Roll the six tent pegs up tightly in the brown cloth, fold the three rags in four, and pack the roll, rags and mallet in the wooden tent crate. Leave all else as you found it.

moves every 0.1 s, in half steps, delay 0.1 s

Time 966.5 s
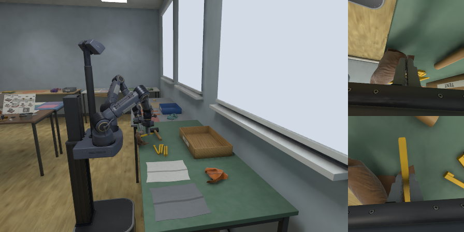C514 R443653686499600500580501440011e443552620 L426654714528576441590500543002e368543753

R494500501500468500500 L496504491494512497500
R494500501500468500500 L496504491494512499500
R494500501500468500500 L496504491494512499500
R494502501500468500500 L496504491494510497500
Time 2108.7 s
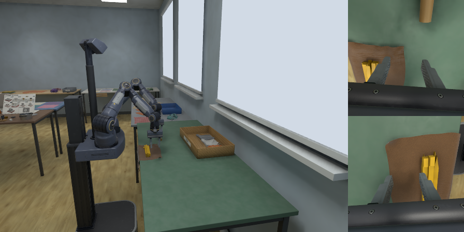C514 R467655619500600500402500479048e409548647 L466650676503599488598500520053e416547728

R541504463 L499518473514500503497
R541504463 L497518473514500503500
R537504464 L497516473514500503500
R525502476 L497510481
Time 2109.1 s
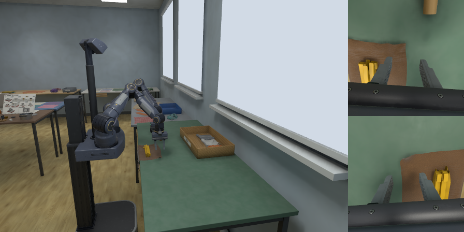C514 R476656611500600500402500479048e420551644 L466654670500600497598500521050e423548719

hold
R498498498
hold
L498500498
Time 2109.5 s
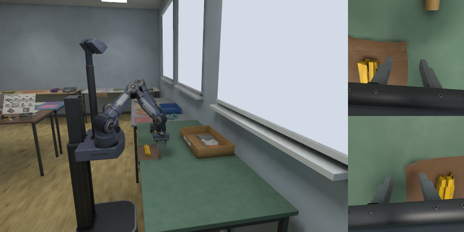C514 R478656609500600500402500479048e424551642 L466655669500600500598500520050e426548716

hold
R496506499500500500497 L496506497500500500495
R492522501 L493522495
R490534500 L491536492502500500492
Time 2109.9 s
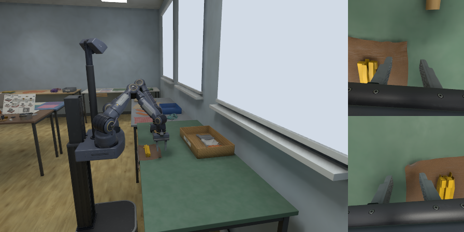C514 R478657609500600500402500479048e424552642 L465656669500600500598500520050e426549716

R490538498502502502500 L491540492e520524493
R492538499 L491540492e519526495
R496538499500500500497 L494540497
R498530500 L496532497
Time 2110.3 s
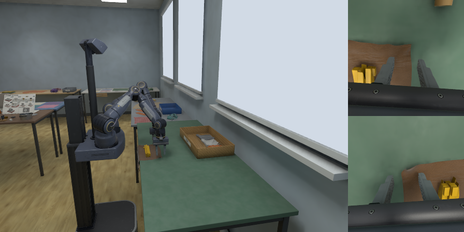C514 R476665609499600500402499480042e427555643 L464665667500600500598500520042e430553714

R496516499 L498514498
L498502500
hold
hold
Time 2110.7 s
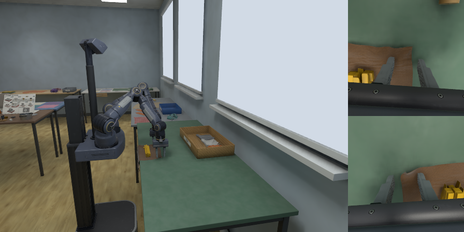C514 R476669609500600500402500480042e429558643 L464669667500600500598500520042e432556714

hold
hold
L498500500
hold
L498500500
L498500500
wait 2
R500502498 L498502500
R500504498 L498504500
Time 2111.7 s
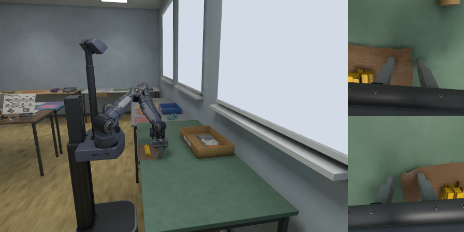C514 R476669609500600500402500480042e429558643 L464669667500600500598500520042e432556714

R498506498 L498506498
R498506498 L498504498498500498500
R498504498 L498502498
R498502500500500498500
